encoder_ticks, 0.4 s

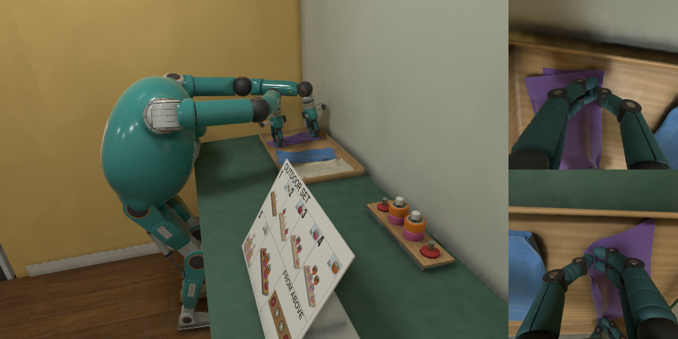R joints 106 16 -77 67 81 -81 -23, 522 109 25, 8 4 -100, -11 99 3, 0, tips 0 -7 147, 12 8 148, -12 8 149. L joints 100 31 -66 41 -108 77 -52, 713 145 33, 22 3 -98, 11 -99 -1, 0, tips 0 2 145, 12 -1 147, -12 -3 146. Torso joints 421. Base. Camera 196 -1453 667, 11 89 -43, 98 -16 -9
3250,2234,1175,2812,2971,1122,1789,0,0,-7,147,12,8,148,-12,8,149,3181,2397,1296,2516,823,2929,1457,0,0,2,145,12,-1,147,-12,-3,146,421,0,0,2048

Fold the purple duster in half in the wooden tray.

3249,2233,1174,2811,2971,1123,1789,0,0,8,140,12,-4,143,-12,-6,143,3179,2399,1296,2518,823,2929,1457,33,0,26,145,12,-25,147,-12,-25,147,421,0,0,2048
